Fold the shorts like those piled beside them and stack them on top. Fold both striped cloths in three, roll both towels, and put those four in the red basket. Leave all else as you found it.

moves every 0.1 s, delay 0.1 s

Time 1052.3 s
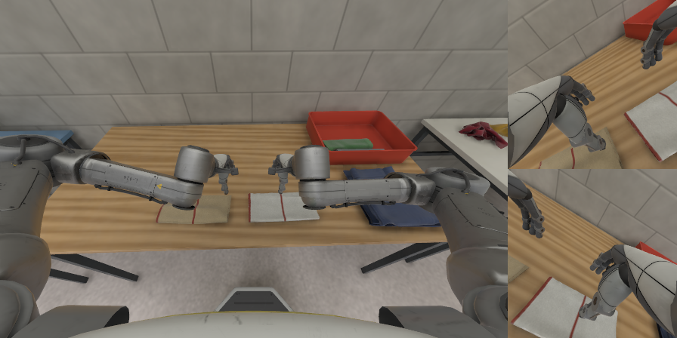C549 R521625345486599499496500600078t511504634i525598636m507599636r489599631e620589307 L476625344514599500497500400080t511497634i525401636m506401635r488401631e384569312 E500549

B492565500
B492561500
B493558500
B494553500
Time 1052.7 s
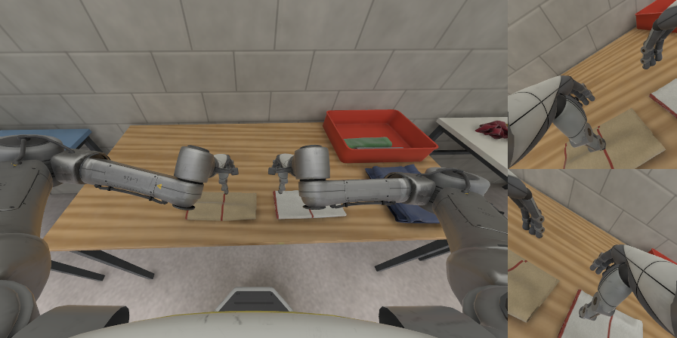C549 R521625345486599499496500600078t511504634i525598636m507599636r489599631e619589307 L476625344514599500497500400080t511497634i525401636m506401635r488401631e383569312 E500549

B494548500
B495543500
B496538500
B496532500
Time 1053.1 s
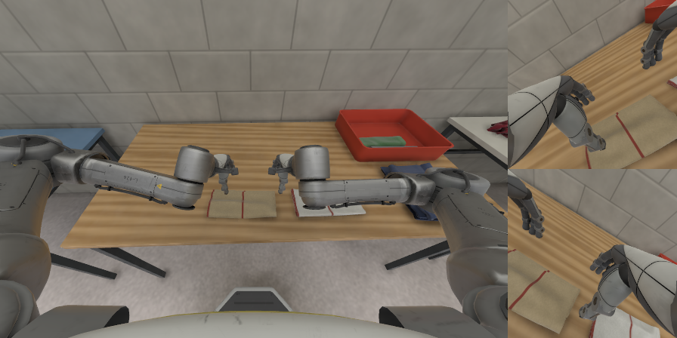C549 R521625345486599499496500600078t511504634i525598636m507599636r489599631e619589307 L476625344514599500497500400080t511497634i525401636m506401635r488401631e382569312 E500549

B496526500
B498520500
B499514500
B499507500
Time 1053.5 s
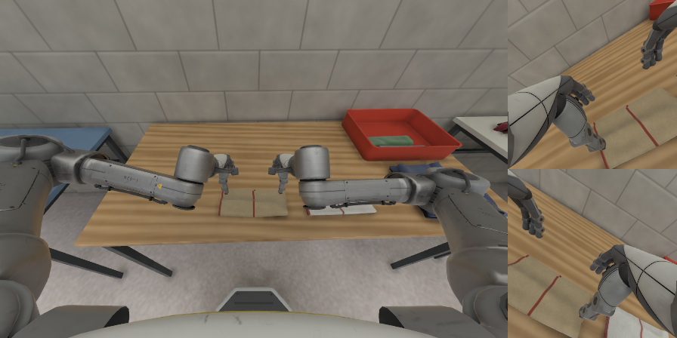C549 R521625345486599499496500600078t511504634i525598636m507599636r489599631e617589307 L476625344514599500497500400080t511497634i525401636m506401635r488401631e381569312 E500549

hold
hold
hold
hold
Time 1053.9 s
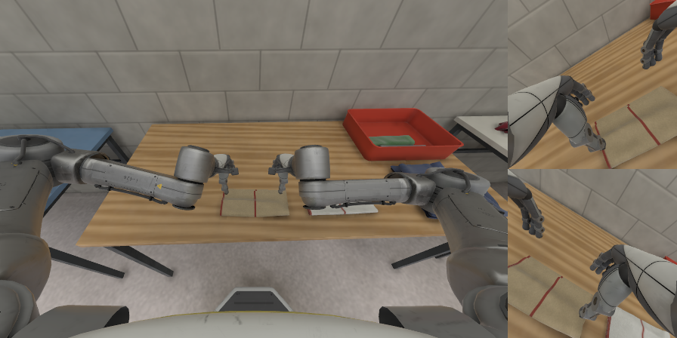C549 R520625345486599499496500600078t511504634i525598636m507599636r489599631e616589306 L476625344514599500497500400080t511497634i525401636m506401635r488401631e379569312 E500549

hold
R500510497t500499500m500499500r500498500 L500510498t500501500m500502500r500502500
R501521496i500501500m500500499 L502521496t500498500i500502500
R502527495t500506500i500497500m500498500 L503527496
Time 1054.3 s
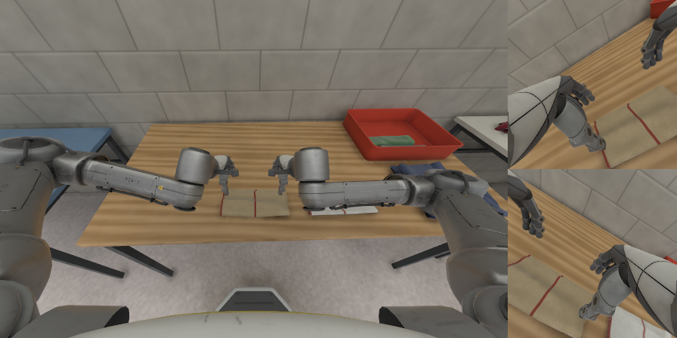C549 R521628344486599499496500600079t511503634i525598636m507598636r489598631e616590306 L476628344514599500497500400080t511498634i525401636m506402635r488402631e380570312 E500549

R501527495t500499500i500500499m500499500 L503527496
R501527495t500501499i500498499 L503527496m500501500e504518497
R501527495t500507500i500496500m500496500 L503527496t500491500i499505500m500504500e504517497
R501526496t500499500i500499501m500499500 L503527496t500499500i500501500m500501500e503518496
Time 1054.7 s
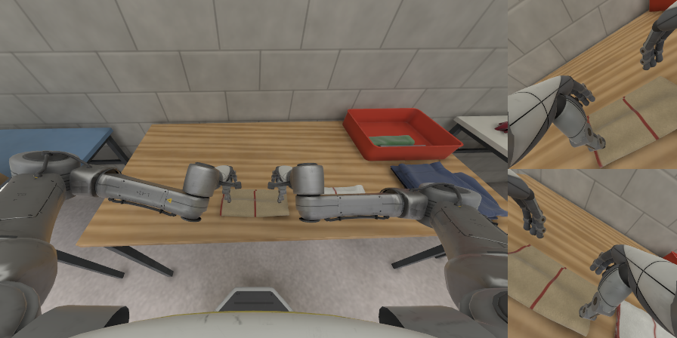C549 R521640343486599499496500600076t511505634i525596635m507597635r489597631e616597301 L478640343514599499497500400076t511495634i525403636m506404635r488403631e381579310 E500549

R501526496t500502500i500499501 L502526496t500497500i500502500m500501500e504518496
R501521496t500497500i500502500 L501521497t499504499i500498500m500498500
R501515497501500500500m500501500 L501515497t500502499
R500512498e500504497 L500512498
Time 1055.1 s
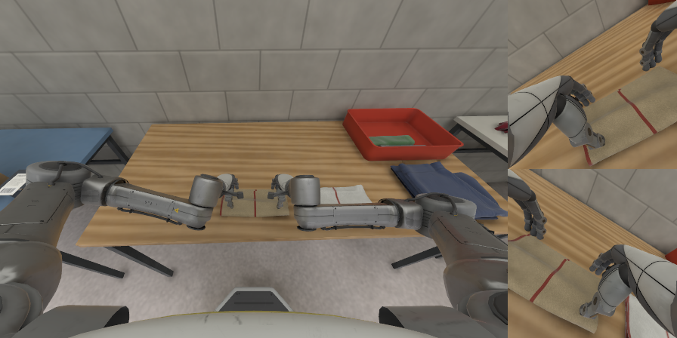C549 R521649341486599499496500600073t511507634i525596636m507596635r489597631e616602297 L478649342514599500497500400073t511493634i525405636m506404635r488403631e383585309 E500549

R500512499 L500512498t500501500
R500512499 L500512499501501499500
R500512498 L500511499
R500508498 L500508499501500500500
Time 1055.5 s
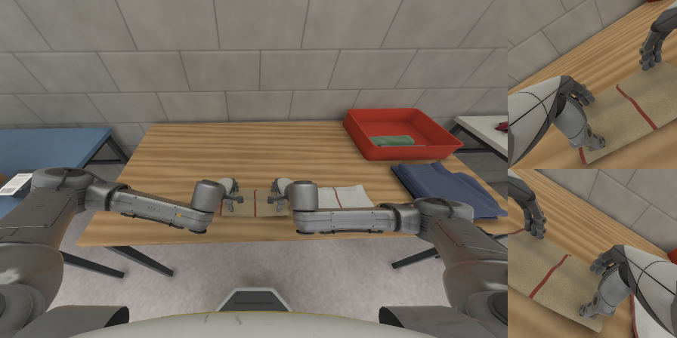C549 R522654341486599500496500600074t511506634i525596636m507596635r489597631e616604295 L478655342514599500497500400075t511495634i525404636m506404635r488403631e383589307 E500549

R500505499 L500506499
R500503500 L500504499
R500503499 L500503499
R500503499 L500503499
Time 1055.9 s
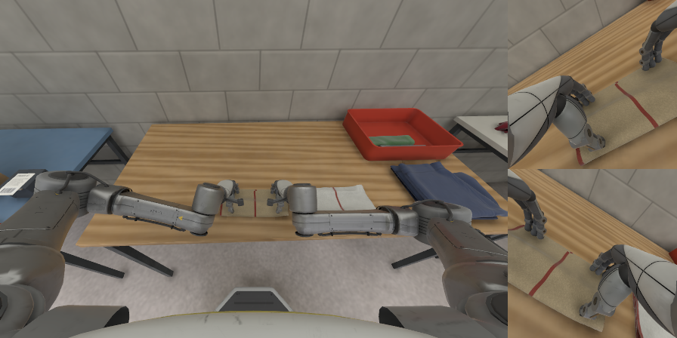C549 R521657341486599500496500600074t511506634i525596636m507596635r489597631e616606294 L478657342514599501497501400075t511495634i525404636m506404635r488403631e383591306 E500549

R500503499 L500503499
R500502499
Rt500499499
hold
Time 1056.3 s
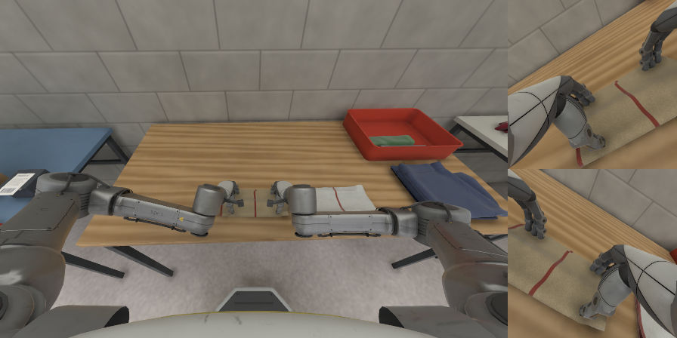C549 R521658341486599500496500600074t511506634i525596636m507596635r489597631e616607294 L478658342514599501497501400075t511495634i525404636m506404635r488403631e384592306 E500549

hold
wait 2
R500501499 L500501499
R500502499 L500502499
hold
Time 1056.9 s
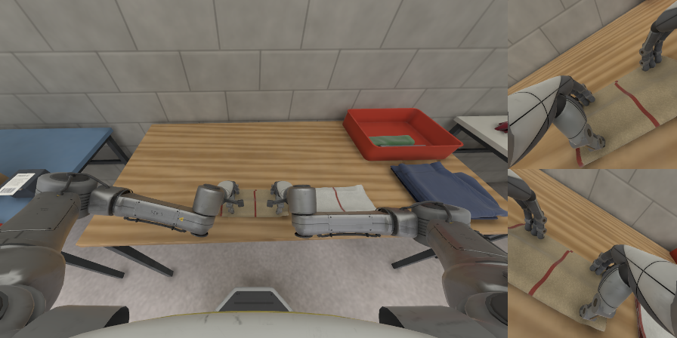C549 R521659341486599500496500600075t511505633i525596636m507596635r489597631e616607294 L478659342514599501497501400075t511495634i525404636m506404635r488403631e384592306 E500549

Rt500500501
hold
hold
hold
hold
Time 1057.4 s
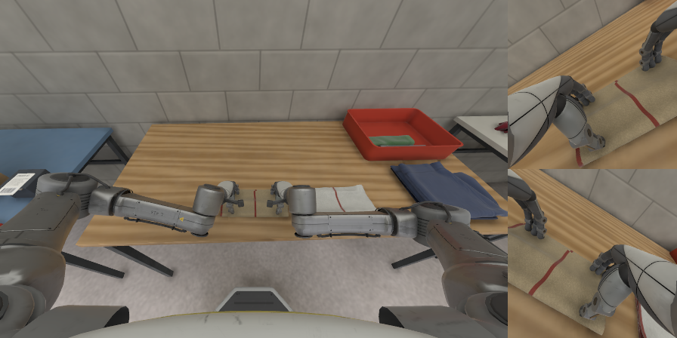C549 R521659341486599500496499600075t511505634i525596636m507596635r489597631e616607294 L478659342514599500497501400075t511494634i525404636m506404635r488403631e384592306 E500549

Rr500498500
Rt500507500i500496500m500498500r500495500 Lt500498500m500502500r500502500
Rt501519499i500490500m500494500r500494500 Lt501495500i500504500m500505500r500505500
Rt502531496i499482499m500490499
Rt502535493i499479498m500486499r500495500 Lt501495500m500505500r500505500
Rt502530491i499479496m500483498r500493500 Lt501495500i500504500m500505500r500505500
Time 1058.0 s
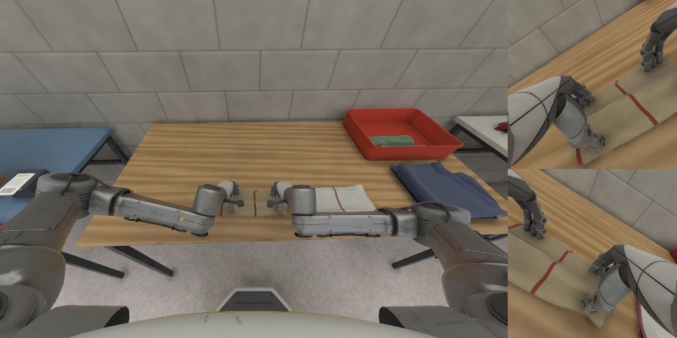C549 R521659341486599500496499600051t514522634i524586635m507591635r489591631e616607294 L478659342514599500497501400069t512492634i525407636m506407635r489407631e384592306 E500549

Rt501521493i499483496m500483498r500490500 Lt501495500m500505500r500505500
Rt500513496i499487497m500485498r500489500 Lt501495500i500504499m500505500r500505500
Rt499508498i500490498m500489499r500489500 Lt501495500i500504499m500505500r500505500
Rt499510496i500488497m500492499r500489500 Lt501495500i500505500m500505500r500505500
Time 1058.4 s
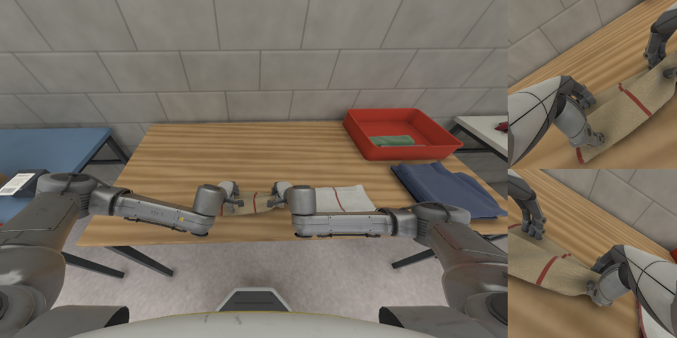C549 R521659341486599500496499600003t519549627i523566632m507571633r489581631e616607293 L478659342514599500497501400061t512489634i525411635m506412635r489413631e384592306 E500549

Rt500512495i499487496m499492499r500489500 Lt501495500i500505500m500505500r500505500
Rt500513494i499487496m499492498r500491500 Li500504500m500505500r500505500
Rt500515494i498486496m500492498r500493500 Lt501495500i500505500m500505500r500505500
Rt500515493i498485495m500492497r500495500 Lm500505500r500505500
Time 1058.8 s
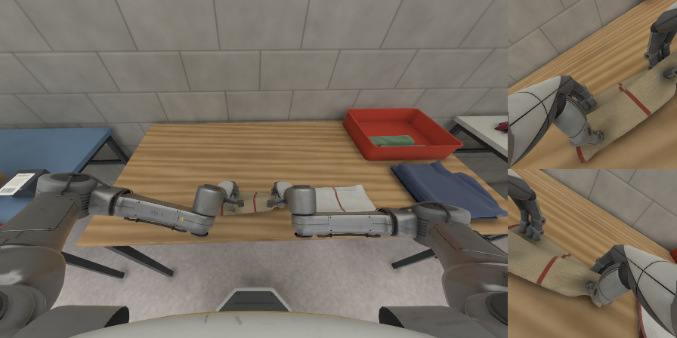C549 R521659341486599500496499600000t519549628i524564633m506566634r489568631e616607294 L478659342514599500497501400052t513485634i525417635m506418635r489419631e384592306 E500549

Rt501516493i498484495m500491498r500496500 Lt501495500i500504500m500505500r500505500
Rt501517492i499484494m499491497r500497500 Lt501495500i500504500m500505500r500505500
Rt501518492i499483494m500490497 Li500504500m500505500r500505500
Rt501519491i498483493m500490496r500497500 Lt501496500i500504500m500505500r500505500
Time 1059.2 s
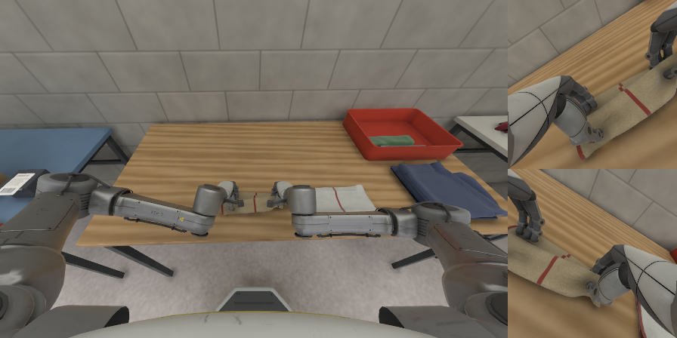C549 R521659341486599500496499600000t519548629i524563634m506565635r489563632e616607294 L478659342514599500497501400043t513481634i525422635m506423635r489426631e384592306 E500549

Rt501519491 Lt501496500i500504500m500505500r500505500
Rt501520491i497482493m499489496 Lt501496500i500504500m500505500r500505500
Rt501520491i498482493 Lt501496500i500504500m500505500r500505500
Rt501520491r500499500 Lt501496500i500504500m500505500r500505500
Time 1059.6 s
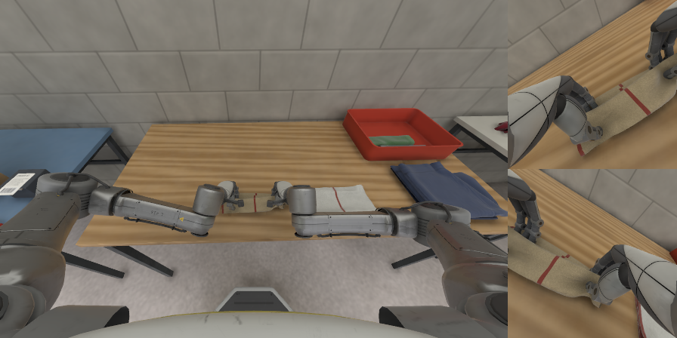C549 R522659341486599500496499600000t519548630i524563635m507565635r489560632e616607294 L478659342514599500497501400034t514478634i525427635m507429635r489432631e384592306 E500549

Rt502521490i498481492m500489495r500498500 Lt501495500i500504500m500505500r500505500
Rt502521490i498481492 Li500504500m500505500r500505500
Rt502521490 Lt501495500i500504500m500505500r500505500
Rt502521490 Lt501495500i500504500m500506500r500505500
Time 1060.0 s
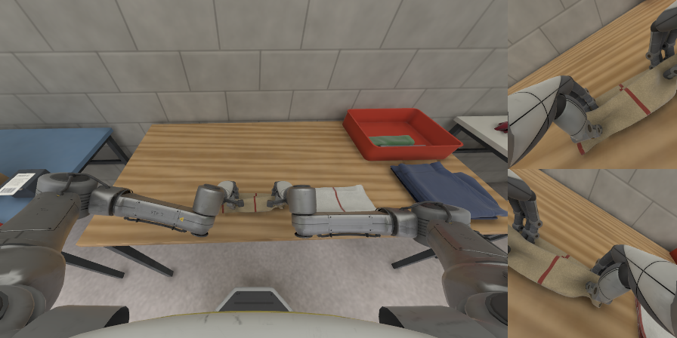C549 R521659341486599500496499600000t519548630i523564635m507564635r489559632e616607294 L478659342514599501497501400025t514474634i525432635m507434636r489438632e384592306 E500549

Rt502521490m499488495 Lt501495500i500504500m500506499r500506500
Rt502521489 Lt501494500i500505500m500506499r500506500
Rt502521489 Lt501494500i500505500m500506500r500506500
Rt502522489 Lt501493500i500505500m500505500
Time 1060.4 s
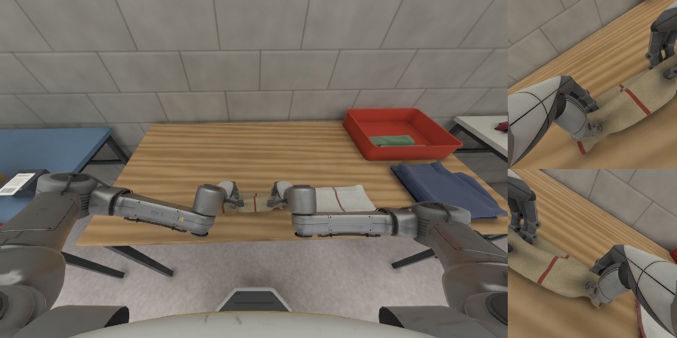C549 R522658341486599500496499600000t519548630i524563635m506564635r489559632e616607294 L478659342514599501497501400016t515471634i525437635m507441635r489445632e384592306 E500549

Rt502522490 Lt500497500i500506500m500505500
Rt502522490r500498499 Li500506499m500506499
Rt502522489i497480492 Li500507499
Rt502522489 Li500507498
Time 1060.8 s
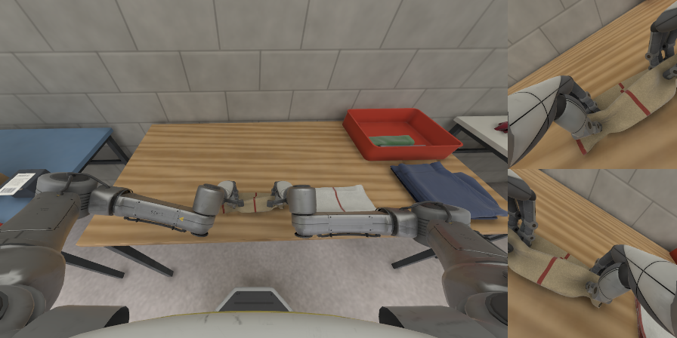C549 R521658342486599500496499600000t519549630i525564635m506564636r489559632e616607294 L478658342514599500497501400011t515471635i525441636m507445636r489448632e384592306 E500549

Rt502522489 Li499507498
Rt502522489m500488495 L499502499t502481496i497508497m499505498
Rt502522489 Lt504468490i495514494m499509496
Rt502522489 Lt505458483i495520490m498512493
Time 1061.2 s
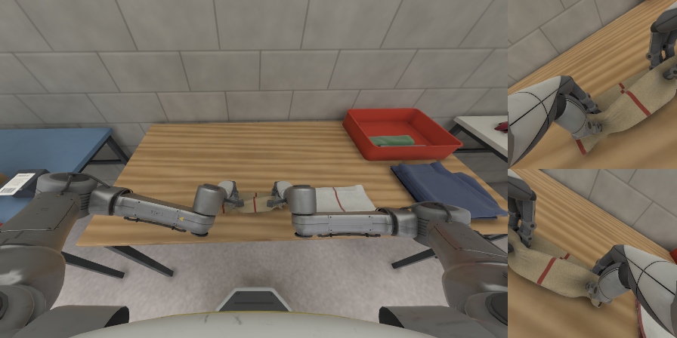C549 R521658341486599500496499600000t519548630i523564635m506564636r489558632e616607294 L478658342514599500497501400008t515470635i525444636m507447636r489449632e384592306 E500549

Rt502522489 Lt505460483i496521490
Rt502522489 Lt505463483
Rt502522489 Lt505463483i497519491
Rt502522489 Lt505463484
Rt502522489 Lt505463484
